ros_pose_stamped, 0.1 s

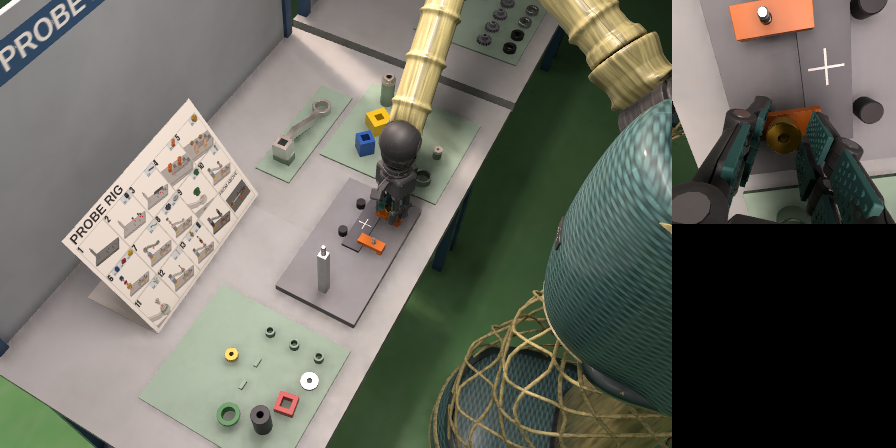R 530 -140 62, -1 0 -100, 80 -60 -1, 35. Base. Camera 401 727 1281, 16 -53 -83, -95 -31 1
pose: {position: {x: 0.5305, y: -0.1397, z: 0.0623}, orientation: {x: -0.895, y: -0.447, z: 0.004, w: 0.004}}
gripper: {position: 0.0345}
base: {forward: 0.0000, left: 0.0000, turn_left: 0.000}

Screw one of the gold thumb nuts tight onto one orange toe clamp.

pose: {position: {x: 0.5304, y: -0.1390, z: 0.0621}, orientation: {x: -0.856, y: -0.517, z: 0.004, w: 0.003}}
base: {forward: -0.0001, left: 0.0000, turn_left: 0.000}
